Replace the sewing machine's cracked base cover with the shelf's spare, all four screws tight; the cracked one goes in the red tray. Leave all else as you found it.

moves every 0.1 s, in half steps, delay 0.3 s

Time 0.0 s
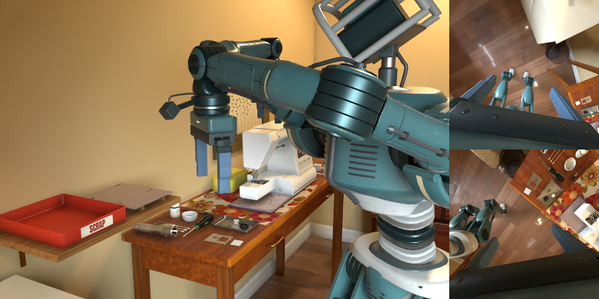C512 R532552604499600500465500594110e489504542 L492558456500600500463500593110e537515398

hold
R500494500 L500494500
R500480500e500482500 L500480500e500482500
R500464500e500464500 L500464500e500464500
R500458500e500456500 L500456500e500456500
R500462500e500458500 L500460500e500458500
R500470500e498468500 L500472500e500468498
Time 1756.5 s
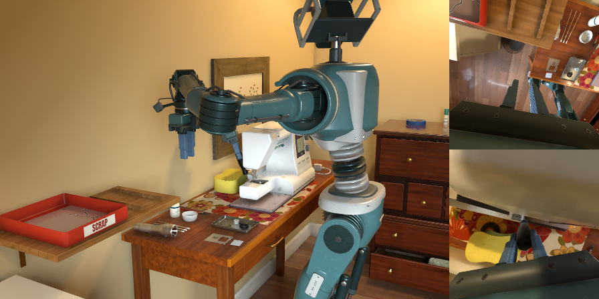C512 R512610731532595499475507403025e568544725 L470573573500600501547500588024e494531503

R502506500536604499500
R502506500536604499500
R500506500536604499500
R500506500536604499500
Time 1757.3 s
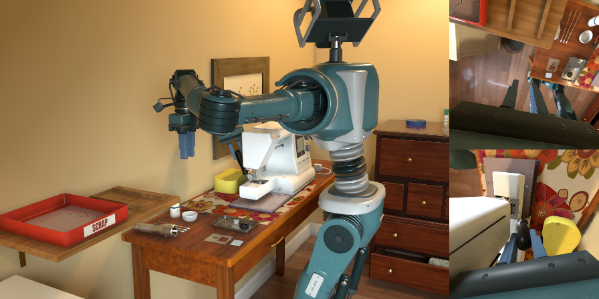C512 R511610730532595500411530535025e567546725 L470573573500600501547500588024e494531503

R502506502534596499500
R502502502520560500500
R502498502504516500500
R500498500486460499500
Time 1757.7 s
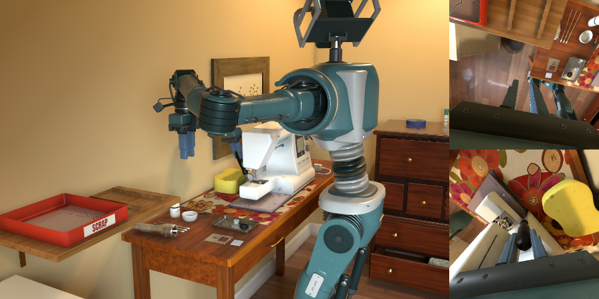C512 R511610730532595500464513592025e567546725 L470573573500600501547500588024e494531503

R500498498472418501500
R502498498466400501500
R502498500464396501500
R502498500464396499500
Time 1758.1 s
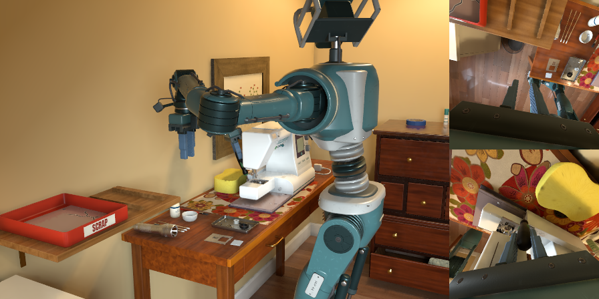C512 R511610731532595499468512594025e568546725 L470573573500600501547500588024e494531503

R500498500466396499500
R502500500466396501500
R502500500464396501500
R500500500464396501500
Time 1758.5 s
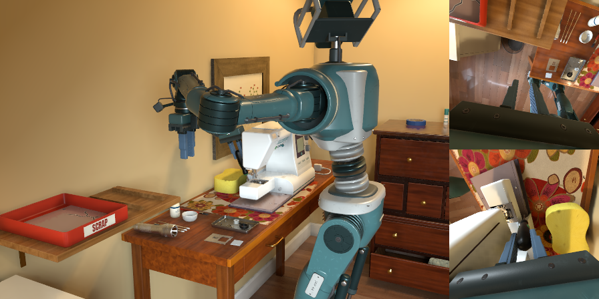C512 R512610730532595499410531530025e568546725 L470573573500600501547500588024e494531503

R500500500464396499500
R500498500464396499500
R502498502464396501500
R502498502464396501500
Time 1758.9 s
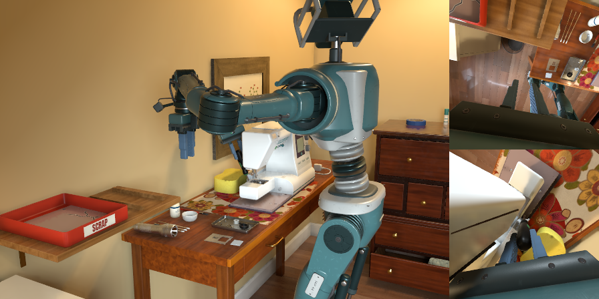C512 R512610730532595499413529459025e568546726 L470573573500600501547500588024e494531503

R500500502464396501500
R498500502466396501500
R498500502466396501500
R500500502464396501500
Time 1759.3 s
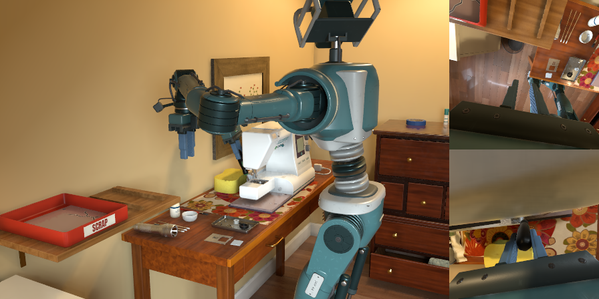C512 R512610730532595499470509405025e568545726 L470573573500600501547500588024e494531503

R500500502464396499500
R500500500466396501500
R498500500466396501500
R498500502464396499500
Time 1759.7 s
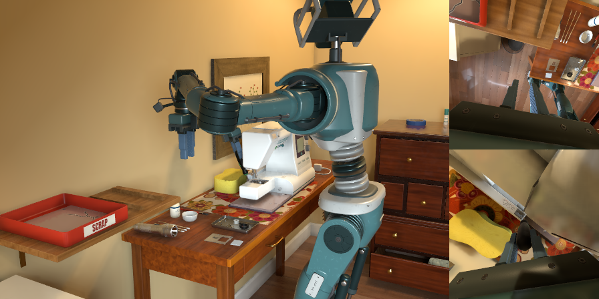C512 R512610731532595499554481418025e568545725 L470573573500600501547500588024e494531503

R498500500464396499500
R498500500466396501500
R498500500464396501500
R500500500464396501500
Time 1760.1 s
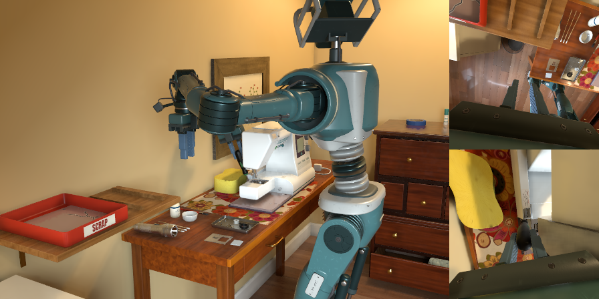C512 R512610731532595499592469477025e567545725 L470573573500600501547500588024e494531503

R500500498464396501500
R498500498464396501500
R498500498468402501500
R500504498480440500500
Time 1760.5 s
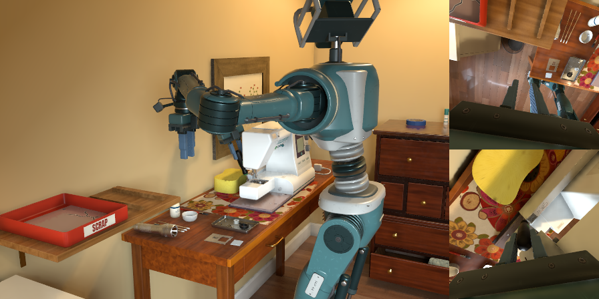C512 R511610731532595499579474556025e567544725 L470573573500600501547500588024e494531503

R502506500492478501500
R502506500
hold
hold
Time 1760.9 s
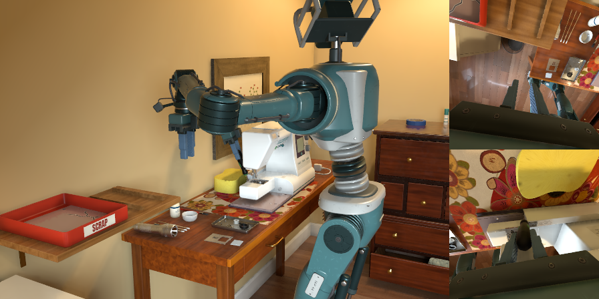C512 R511610730532595500528491596025e567544725 L470573573500600501547500588024e494531503

R500506498502500500500
hold
R500506498502500500500
R500506500
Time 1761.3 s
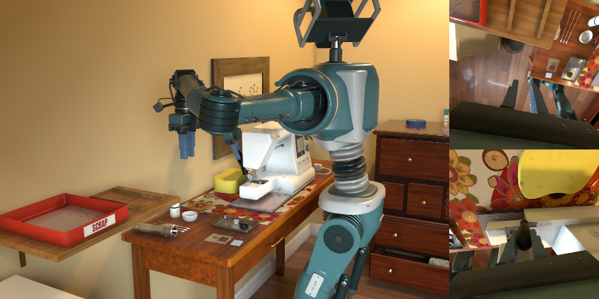C512 R511610730532595500525492596025e567544725 L470573573500600501547500588024e494531503

hold
hold
R502506502
R504506502502508502500
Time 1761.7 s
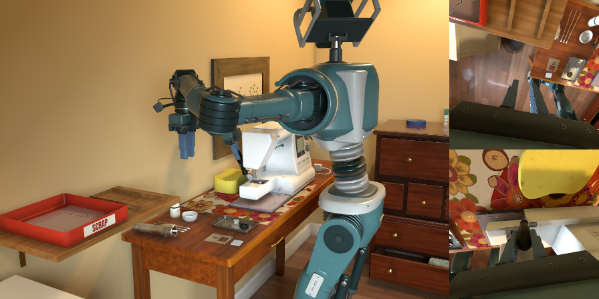C512 R511610730533594501525491596025e566544725 L470573573500600501547500588024e494531503

R504506502516544501500e506492503
R502506502530582501500
R502506502536602501500
R504506504538606501500
R504506504538606501500
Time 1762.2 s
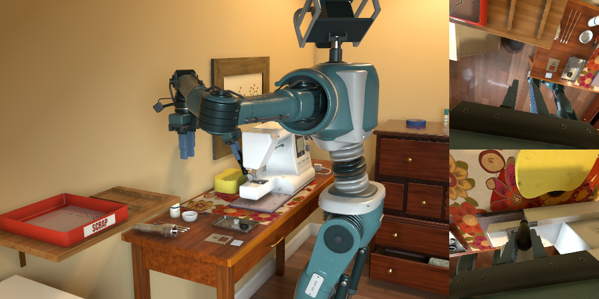C512 R511610730532595501545484588025e566543725 L470573573500600501547500588024e494532503

R504506502538606501500
R504506502538604501500
R504504502538604501500
R504504502538606501500
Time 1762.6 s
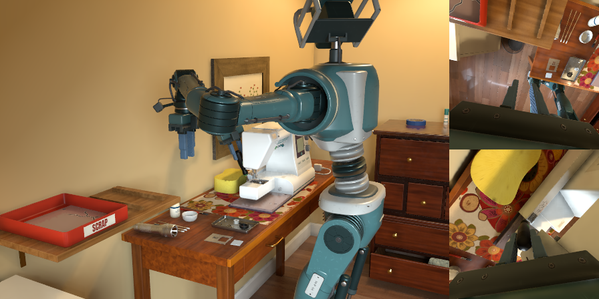C512 R511610730532595500589470534025e567544725 L470573573500600501547500588024e494531503

R504506502534598501500
R504506502522562500500
hold
hold
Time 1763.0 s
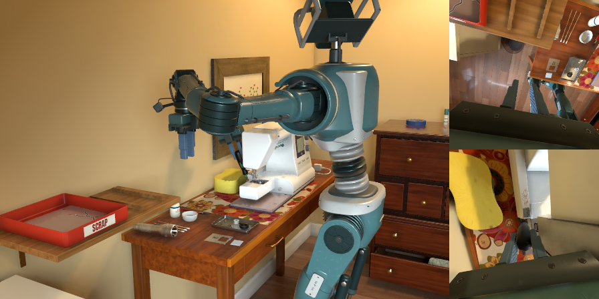C512 R512610730532595501580473446025e567544725 L470573573500600501547500588024e494531503

hold
R502506500516544499500
R502506500532588499500
R502506500536604501500
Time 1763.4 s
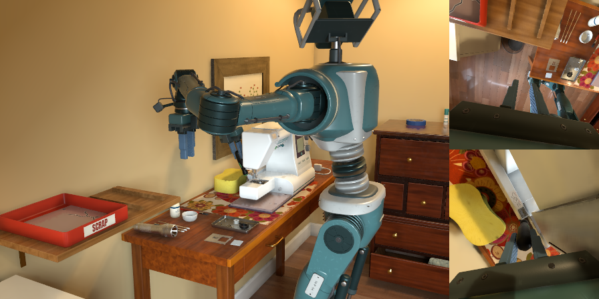C512 R512610730532595500569477431025e567544725 L470573573500600501547500588024e494531503

R504506500538606501500
R504506500538606501500
R502506500536604501500
R502506500536604501500
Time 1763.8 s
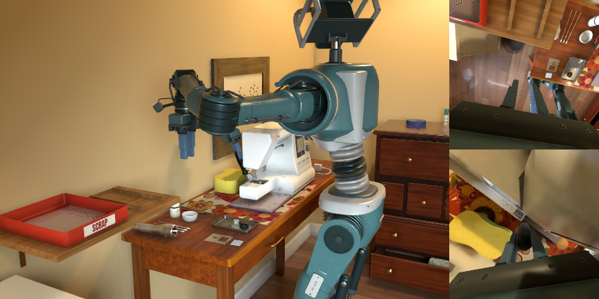C512 R512610730532595501515495401025e567545725 L470573573500600501547500588024e494531503

R502506500534598501500
R502506500522562500500
hold
R502506500502504500500
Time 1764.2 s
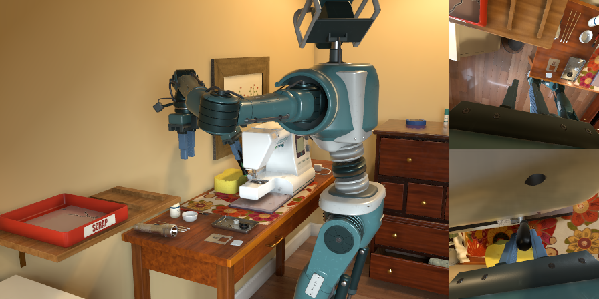C512 R512610730532595501442520421025e568545725 L470573573500600501547500588024e494531503

hold
hold
R502506502514544501500
R502506502530588501500
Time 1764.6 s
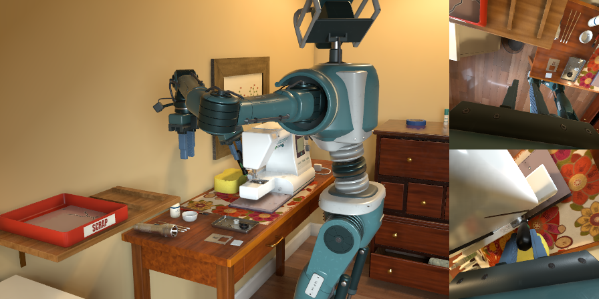C512 R512610730532595501429525434025e567545725 L470573573500600501547500588024e494531503

R500506502536604501500
R500506500536604501500
R500506500538604501500
R500506500538604501500
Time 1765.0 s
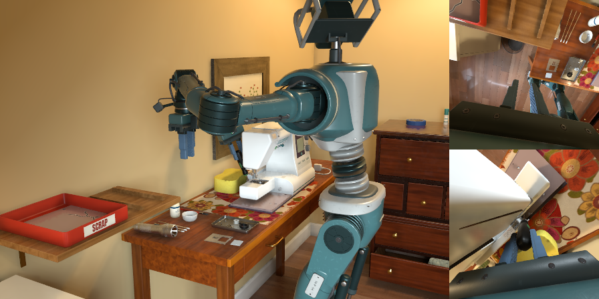C512 R512610730532595501412530463025e568546725 L470573573500600501547500588024e494531503

R500506502536606501500
R500506504536606501500
R500506502536604501500
R502506502534596501500
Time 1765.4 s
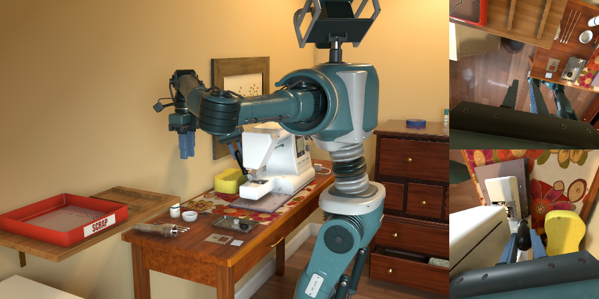C512 R511610730532595501419527552025e567547725 L470573573500600501547500588024e494531503

R502506502522560500500e500498500
R502506502508522501500
hold
hold
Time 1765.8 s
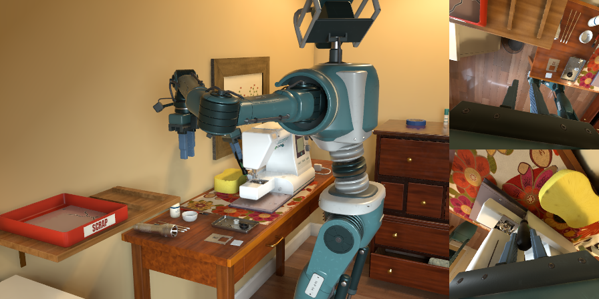C512 R511610730533595501476508597025e567547724 L470573573500600501547500588024e494531503

R500502500
R502498500498492500500
R502496500486456499500
R502496500472418499500
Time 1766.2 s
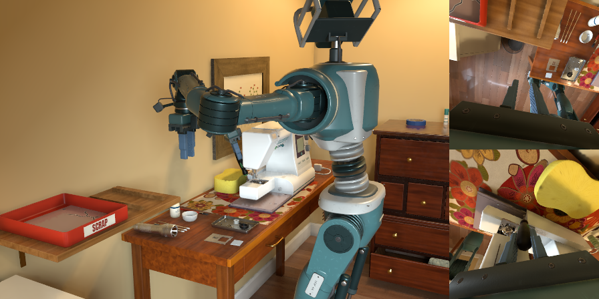C512 R511610730532595501480506598025e567547725 L470573573500600501547500588024e494531503

R500498500466400499500
R500500500464398499500
R500500500464396499500
R500500500464396499500
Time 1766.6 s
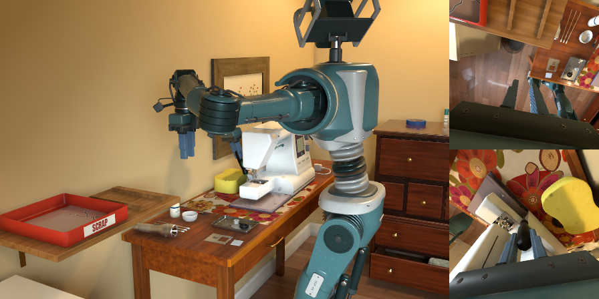C512 R511610730532595501435522573025e567546725 L470573573500600501547500588024e494531503

R500498500464396499500
R500498500464396499500
R500500500464396499500
R502500500464396499500
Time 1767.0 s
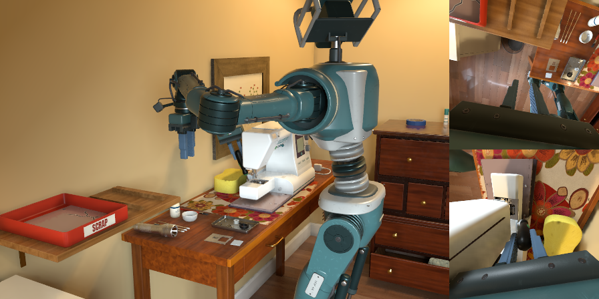C512 R511610730533595501405533499025e567546725 L470573573500600501547500588024e494531503

R500498502464396499500
R500500502464398499500
R500500502464398499500
R500500500464396499500
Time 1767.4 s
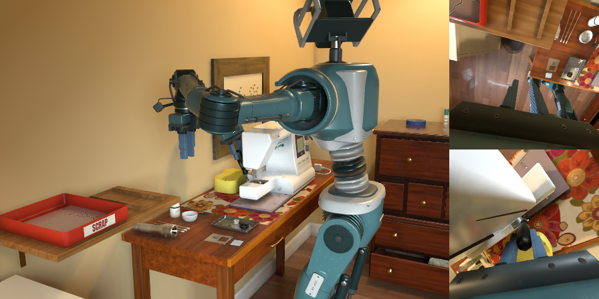C512 R512610730533595501437522425025e567545725 L470573573500600501547500588024e494531503

R500500500464396499500
R500500500464396499500
R500500502462396499500
R500500502462396499500
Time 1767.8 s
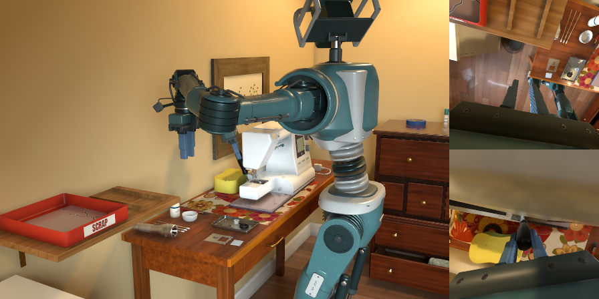C512 R512610730533595501509498400025e567545725 L470573573500600501547500588024e494531503

R498500500464396499500
R498500500464396499500
R498500500464396499500
R500500500464396499500
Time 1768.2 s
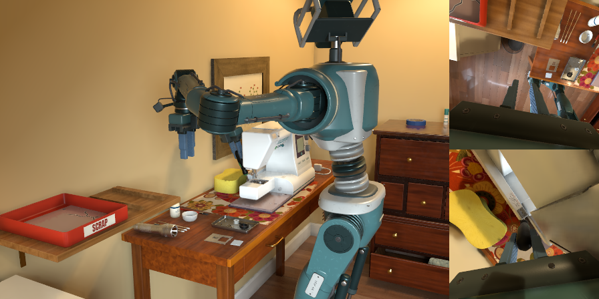C512 R511610730532595501576475440025e567544725 L470573573500600501547500588024e494531503

R500500500464396499500
R498500500464398499500
R498500500464398499500
R500500498464396499500
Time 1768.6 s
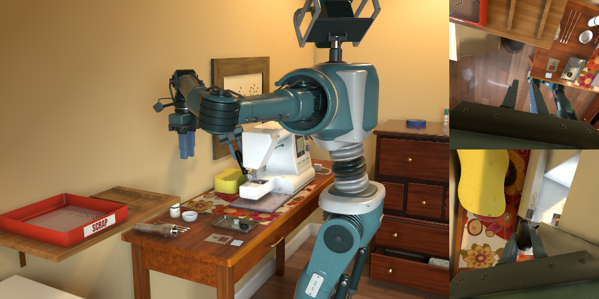C512 R511610730532595501593468519025e567544725 L470573573500600501547500588024e494531503

R500500498464396499500
R500498500466402499500
R498498500478440500500
R500500500492478499500
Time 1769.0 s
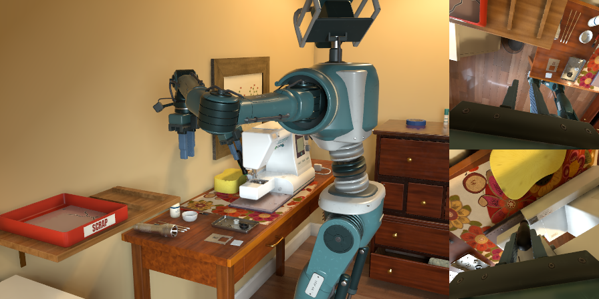C512 R511610730532595501550482585025e567544725 L470573573500600501547500588024e494531503

R500500498
hold
hold
hold
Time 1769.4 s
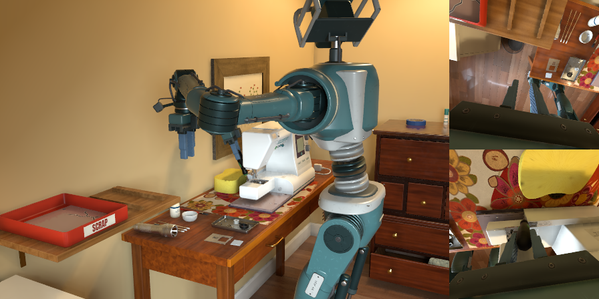C512 R511610730533594501525491597025e566544725 L470573573500600501547500588024e494531503

hold
R498500502
R500504502
R502506500
R502506500
hold
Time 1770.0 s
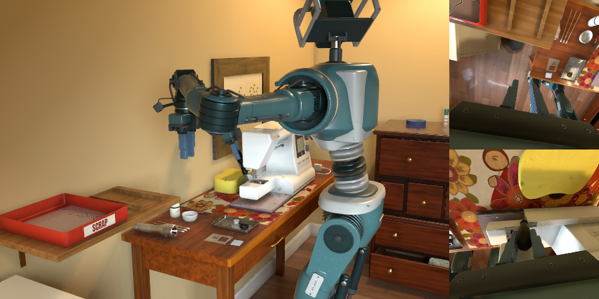C512 R511610730533594500525491596025e566544725 L470573573500600501547500588024e494531503

hold
R502504502516544501500
R502506502530586501500
R502506502536602501500
R502504502538604501500
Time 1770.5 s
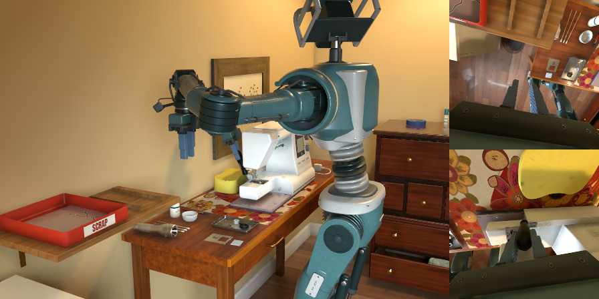C512 R511610730533594501537487592025e566544725 L470573573500600501547500588024e494531503

R502504502538604503500
R504504502536604503500e507496505
R502504502536604501500
R502506500538604501500
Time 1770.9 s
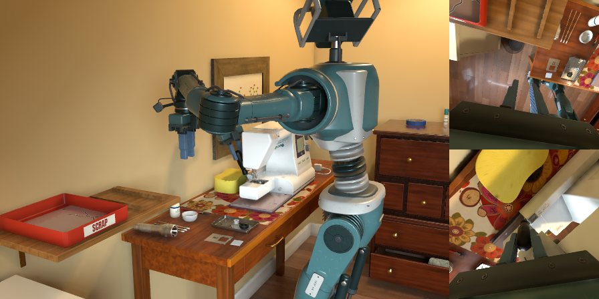C512 R511610730533594501585470544025e566545725 L470573573500600501547500588024e494531503

R502506500538604501500
R504504500536604503500
R504504502536604503500
R502506500536604501500
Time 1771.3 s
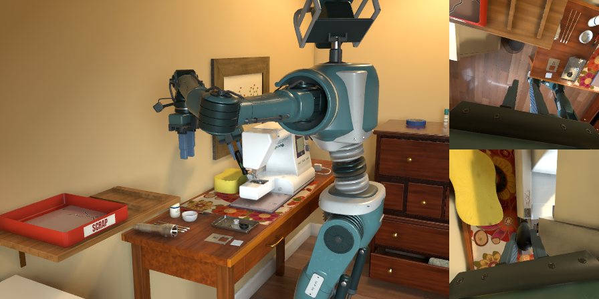C512 R511610730533594501584471454025e566544725 L470573573500600501547499588024e494531503

R502506500536604501500
R502506500536602501500
R502506500536602501500
R502506500536604501500
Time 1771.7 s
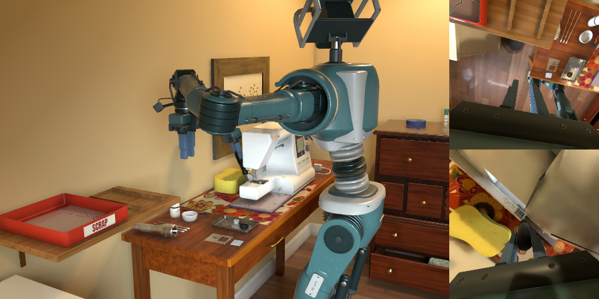C512 R511610730533595501524492403025e567545725 L470573573500600501547500588024e494531503

R502506500536604501500
R502506500536604501500
R502506500536604501500
R500506500536604501500
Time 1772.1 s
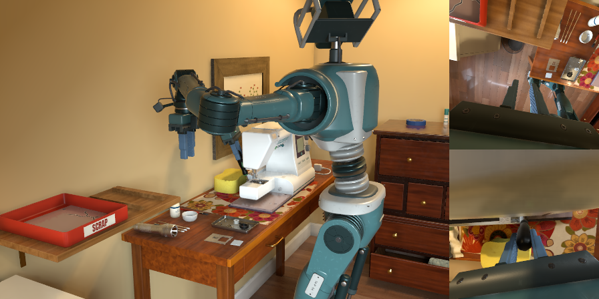C512 R511610730533595501450518415025e567545725 L470573573500600501547500588024e494531503

R500506500536604501500
R500506500536604501500
R500506500536604501500
R502506502536604501500
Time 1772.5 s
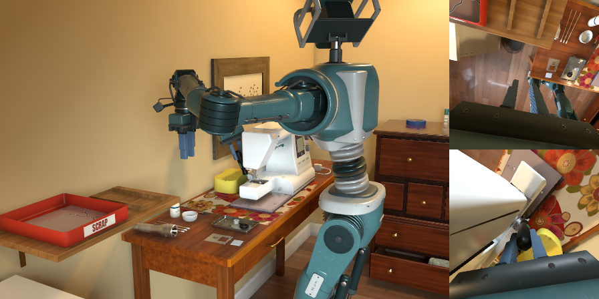C512 R511610730532595501407532482025e567546725 L470573573500600501547500588024e494531503

R502506502536604501500
R502506502536604501500
R502506502536604501500e500498500
R500506502534598501500
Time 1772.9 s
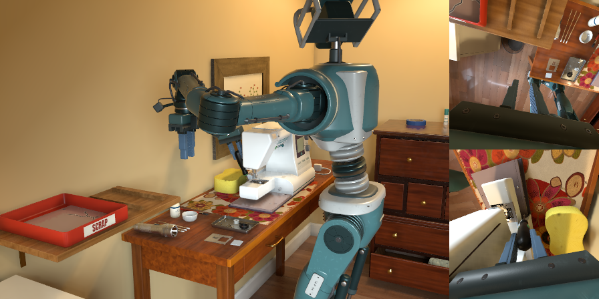C512 R511610730532595501425525561025e567547725 L470573573500600501547500588024e494531503

R500502502522562500500
R502498500506514499500
R502496500486458499500
R502496500470418499500
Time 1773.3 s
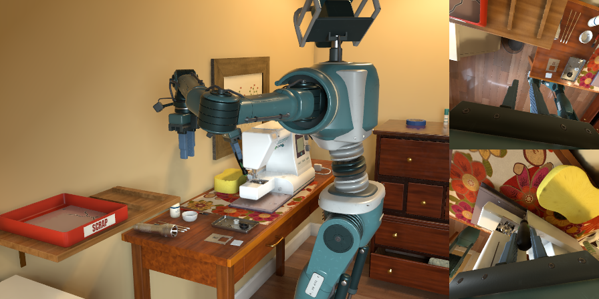C512 R511610730532595501478507597025e567547725 L470573573500600501547500588024e494531503

R500498500466400499500
R500500500466396499500
R500500500464396499500
R500500500464398499500
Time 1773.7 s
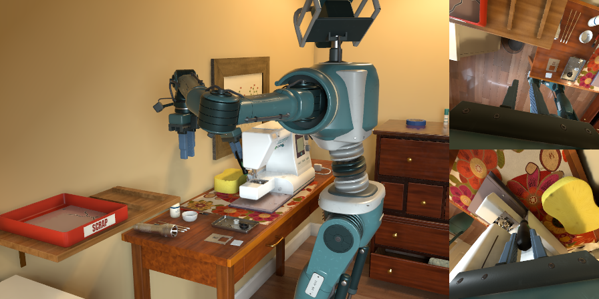C512 R511610730532595501435522573025e567546725 L470573573500600501547500588024e494531503

R500500500464398499500
R500500500464396499500
R500500500464396499500
R500500502464396501500
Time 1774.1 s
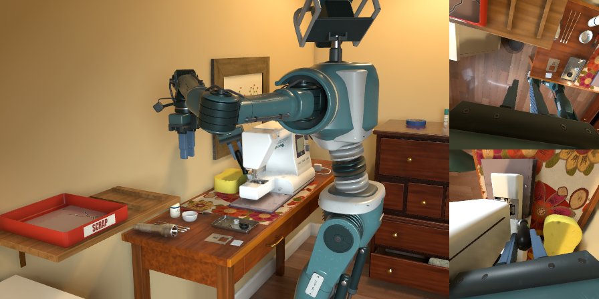C512 R511610730533595501406532509025e567546725 L470573573500600501547500588024e494531503

R500498502464396501500
R500500502464396499500
R500500500464396499500
R500500500464396499500
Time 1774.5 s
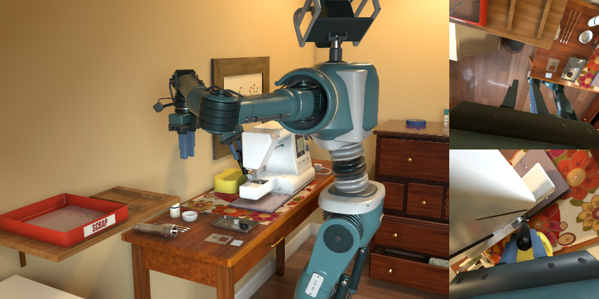C512 R512610730532595501430524433025e567545725 L470573573500600501547500588024e494531503

R500500502464396499500
R500500502464396499500
R498500502464396499500
R498500500464396499500
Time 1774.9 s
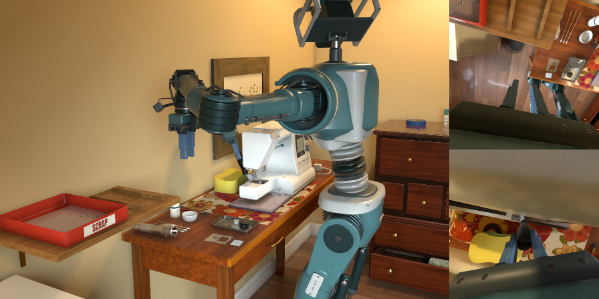C512 R512610730532595501500501400025e567545725 L470573573500600501547500588024e494531503

R498500500464396499500
R498500500464396499500
R498500500464398499500
R498500500464398499500
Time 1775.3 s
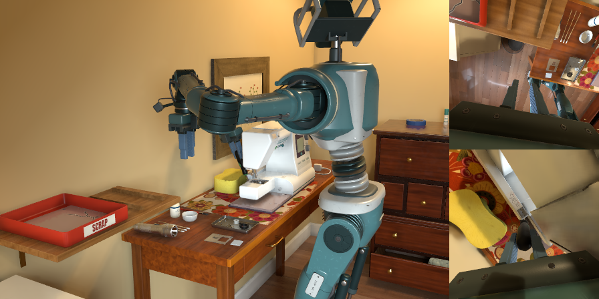C512 R511610730532595501576474440025e567544725 L470573573500600501547500588024e494531503

R500500500464396499500
R500500500464396499500
R498500500464396499500
R498500500464396499500
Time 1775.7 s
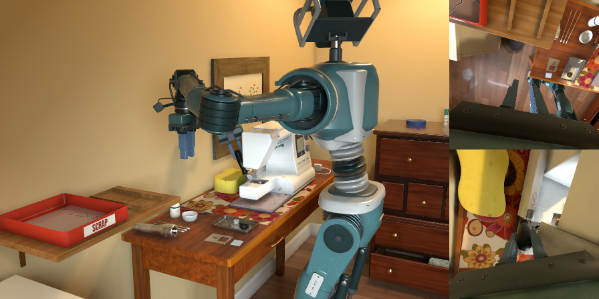C512 R511610730532595501593468518025e567544725 L470573573500600501547500588024e494531503

R498500498464396499500
R500500500466404501500
R500504500478440500500
R502506500492478501500
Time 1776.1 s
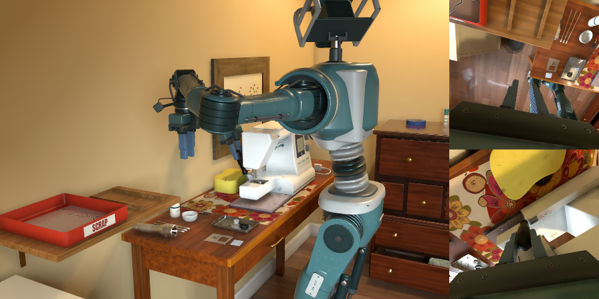C512 R511610730533595501558479579025e566544725 L470573573500600501547500588024e494531503

hold
hold
hold
R500506502516544501500
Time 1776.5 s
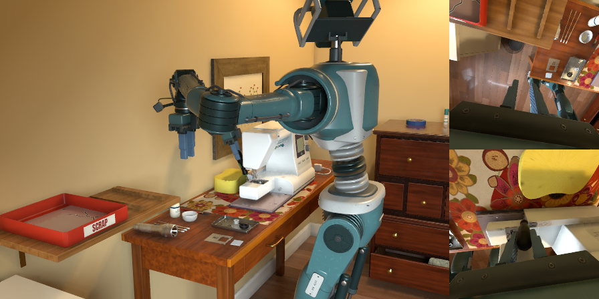C512 R511610730532595501525491596025e566544725 L470573573500600501547500588024e494531503

R500506502530588501500
R502504502536604503500
R502504502538604503500
R502506502538604501500
R502506502538606501500
